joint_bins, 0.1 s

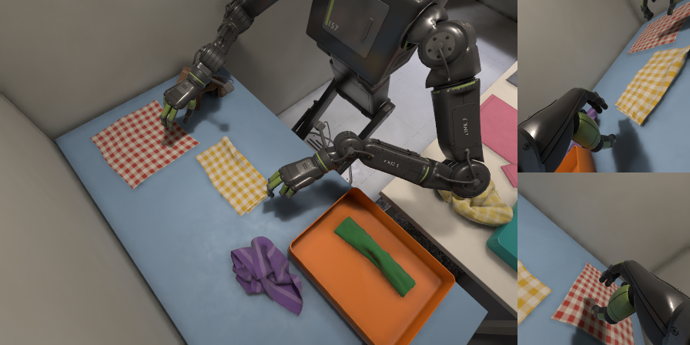R joints 20 39 -32 110 7 -55 40, 548 -214 97, 39 1 -92, 92 9 39, 46, tips 15 16 124, 24 78 125, 6 78 125, -10 40 66, -21 39 60. L joints 21 51 -48 127 9 -56 43, 447 164 90, 33 -1 -95, -87 39 -30, 51, tips 15 -14 125, 23 -80 125, 6 -80 126, -10 -40 66, -22 -39 60. Torso joints 440. Base. Camera 745 349 830, -34 -32 -88, -76 65 5

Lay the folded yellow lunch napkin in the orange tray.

128 128 128 128 128 128 128 123 128 128 128 128 128 128 128 128 128 128 128 128 128 128 128 137 128 122 123 144 133 115 142 128 128 128 128 128 128 128 128 128 128 128 128 128 128 128 128 128 128 128
